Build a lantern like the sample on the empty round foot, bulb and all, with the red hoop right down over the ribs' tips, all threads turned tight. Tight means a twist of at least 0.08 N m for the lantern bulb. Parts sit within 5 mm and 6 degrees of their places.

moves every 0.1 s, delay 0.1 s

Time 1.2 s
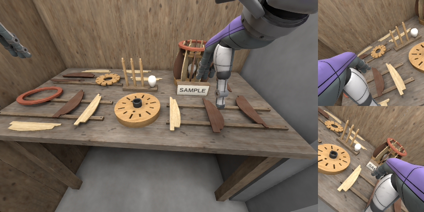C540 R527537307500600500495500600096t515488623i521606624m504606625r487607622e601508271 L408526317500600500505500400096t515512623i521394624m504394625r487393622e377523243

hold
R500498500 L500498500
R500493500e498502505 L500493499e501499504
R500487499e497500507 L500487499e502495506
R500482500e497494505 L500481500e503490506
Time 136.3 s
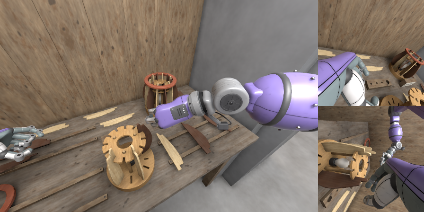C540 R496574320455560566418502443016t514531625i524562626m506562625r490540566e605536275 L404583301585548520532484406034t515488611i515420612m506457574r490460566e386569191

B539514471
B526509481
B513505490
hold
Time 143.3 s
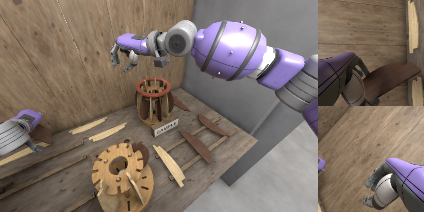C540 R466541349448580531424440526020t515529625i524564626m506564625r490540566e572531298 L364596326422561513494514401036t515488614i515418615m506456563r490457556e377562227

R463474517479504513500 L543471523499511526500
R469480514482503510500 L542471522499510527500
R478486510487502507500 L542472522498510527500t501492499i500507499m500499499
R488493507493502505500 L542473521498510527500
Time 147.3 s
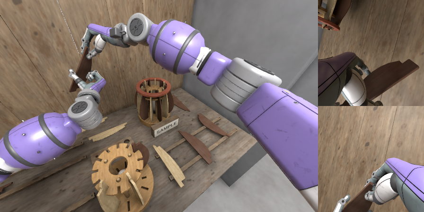C540 R436534358430572500440442555001t515539625i524554626m507555625r490541558e542534302 L423552359436451559457459420045t516493622i515412623m506456568r490460562e394571260

L503503496m500501504
L510508490
L509515488499499497500
L500522489497498493500
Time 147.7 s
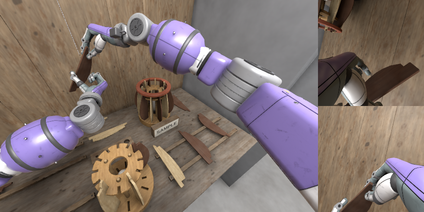C540 R436534358430572500440442555001t515539625i524554626m507555625r490542556e542534302 L426554357436451559457459420045t515495622i515412623m506457574r490460566e394572259

L486527493495496487500t500497495i499505491
Rt503517494r500501500 L472532497493494481500t501491488i501510484
L465535501492494477500t501490491i500505495
L465537504492494475500t500494498i500503501m500500499r500500499
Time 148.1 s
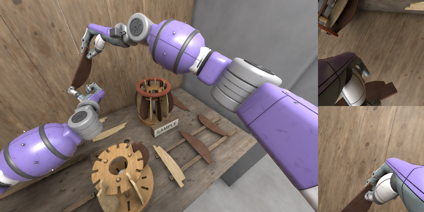C540 R436534358430572500440442555001t515539625i525554626m507555625r490543556e542534302 L417568354423473558453462420035t516488614i516421612m506457574r490460566e394575255

L466538506491493474500t500499496i500501496m500500501r500500501e495497494
L468539508491493474500t499501499i500500498e496496497
L470540510491492473500t500498498i500501499m500500499r500500499
L472542511491492472500t500499496i500500497m500499500r501500500
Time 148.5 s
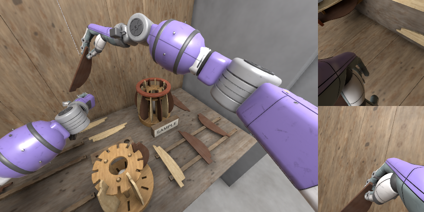C540 R436534358430572500440442555001t515539625i525554626m507555625r490543556e542534303 L402587357414513550449471419032t515485611i515421612m506457574r490460566e392575252

L473544512491492472500t500502498i500499498m499500500
L475544512491492474500m500500501r500500501
R504504501500499498500 L476544511490492476500
R512512502501496494500 L479541510491492479500
